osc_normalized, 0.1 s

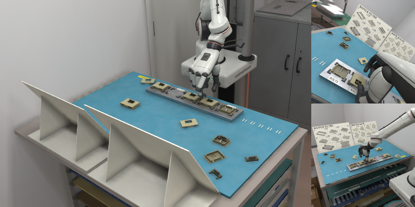R 466 276 78, 3 7 -100, 100 -1 3, 31, tips 23 30 158, 23 103 160, 9 62 105, -14 57 93, -30 56 84. Base. Camera 1700 1136 904, -63 -60 -50, -66 75 -7

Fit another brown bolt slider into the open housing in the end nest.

[0.000, 0.000, 0.000, 0.000, 0.000, 0.000, 0.54, 0.000, 0.000, 0.000, 0.000, 0.000, 0.000, 0.000, 0.000, 0.000, 0.000, 0.000, 0.000, 0.000, 0.000, 0.000, 0.006, 0.061, 0.000]
